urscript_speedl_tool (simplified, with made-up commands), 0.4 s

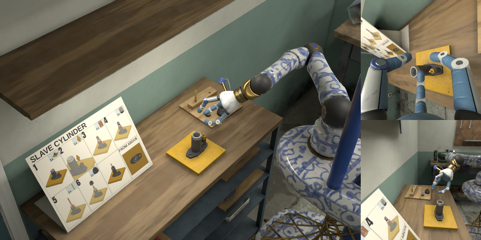R 97 1231 1397, -80 60 0, 60 80 1, 41, tips 0 -29 147, 25 14 147, -25 14 147. Camera 1381, 0 67 74, 100 0 0

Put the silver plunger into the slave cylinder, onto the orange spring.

speedl(in_tool([0.189, 0.098, -0.048, 0.03, -0.24, -0.17]), a=5)
rq_move(180)
set_thumb([0.000, 0.000, 0.000])
set_index([0.000, 0.000, 0.000])
set_middle([0.000, 0.000, 0.000])
